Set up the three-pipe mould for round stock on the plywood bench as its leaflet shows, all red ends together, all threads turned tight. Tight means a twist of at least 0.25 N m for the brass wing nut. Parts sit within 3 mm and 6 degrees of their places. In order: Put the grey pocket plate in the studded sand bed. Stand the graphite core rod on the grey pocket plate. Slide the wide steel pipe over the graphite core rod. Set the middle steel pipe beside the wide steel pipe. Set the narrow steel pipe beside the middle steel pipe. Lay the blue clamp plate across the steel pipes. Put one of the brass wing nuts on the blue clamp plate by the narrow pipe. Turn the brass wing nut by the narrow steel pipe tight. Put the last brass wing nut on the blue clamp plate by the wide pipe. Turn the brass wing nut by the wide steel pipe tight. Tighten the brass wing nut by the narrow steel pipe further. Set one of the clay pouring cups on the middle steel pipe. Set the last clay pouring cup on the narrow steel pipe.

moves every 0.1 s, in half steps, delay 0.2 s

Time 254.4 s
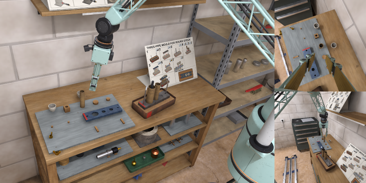C536 R461690517478598500500500600051e556523489

R468506498501508512500
R486504501
hold
hold
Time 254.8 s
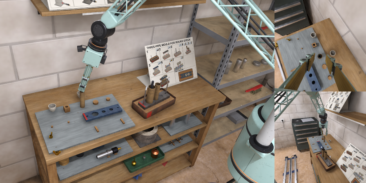C536 R452691516471596503508500600051e554525488

hold
R498512500500500502500
R498526500
R498544500
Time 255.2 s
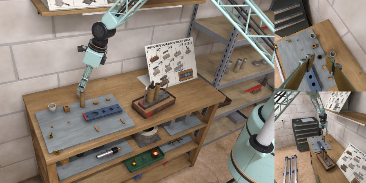C536 R452692516469595503508500600051e554526488

R496552500500500502500
R496550500
R498542500
R500530500
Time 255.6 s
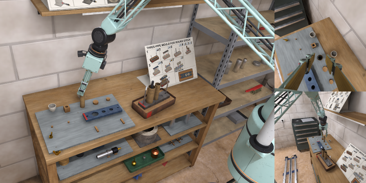C536 R451701516469595503508500600051e550532490

R500520500500500502500
R500510500
hold
hold
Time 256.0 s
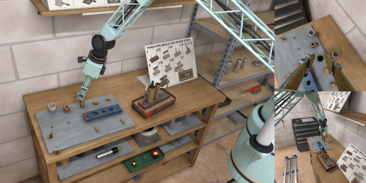C536 R451707516468595503508500600051e548535490

R500500500500500500460
R500500500500500500460
R500500500500500500460
R500500500500500500460
hold
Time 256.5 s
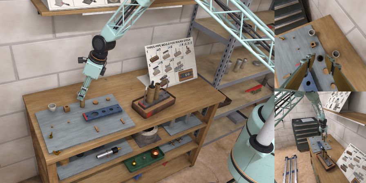C536 R451707516468595503507500600034e548535490

hold
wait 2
R500482500
R504464502500498500500
R525448509500494500500
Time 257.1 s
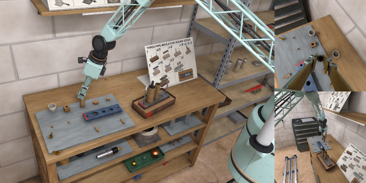C536 R451707516468595503507500600026e549534490

R549442519498490500500
R576444530498486500500
R592450537498480498500
R598458541498478496500
